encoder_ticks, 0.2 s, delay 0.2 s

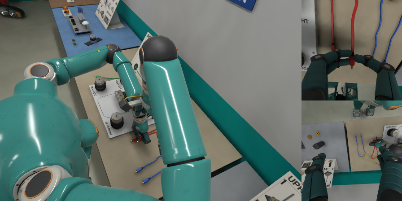R joints 122 72 -52 111 130 -116 -9, 324 -184 1231, 0 0 -100, 0 100 0, 126, tips 0 -75 146, 12 74 147, -12 74 147. L joints 97 44 -86 114 81 -72 -167, 396 28 857, 5 -8 -100, 19 -98 9, 6, tips 0 13 129, 12 -9 130, -12 -11 131. Torso joints 455. Base. Camera 162 -477 1668, 33 63 -70, 91 -41 6
3441,2869,1455,3309,3532,732,1941,126,0,-75,146,12,74,147,-12,74,147,3157,2545,1072,3341,2972,1224,148,6,0,13,129,12,-9,130,-12,-11,131,455,0,0,2048

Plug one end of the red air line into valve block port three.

3441,2869,1455,3309,3531,732,1941,126,0,-75,146,12,74,147,-12,74,147,3124,2685,1142,3413,2879,1350,166,0,0,-1,120,12,3,123,-12,3,123,455,0,0,2048
